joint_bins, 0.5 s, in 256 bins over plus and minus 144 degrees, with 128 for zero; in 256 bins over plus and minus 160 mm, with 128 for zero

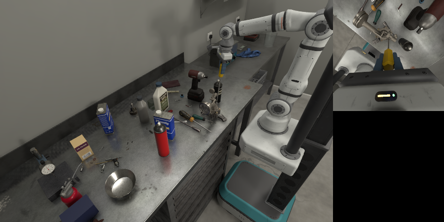R joints -6 -11 116 1 72 138, 399 37 312, 5 1 -100, 74 -67 2, 25. Torso joints 526. Base. Camera -59 950 853, 56 -53 -64, -74 -67 -10

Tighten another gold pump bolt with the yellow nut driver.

128 128 127 128 129 130 35 128 128 128 128
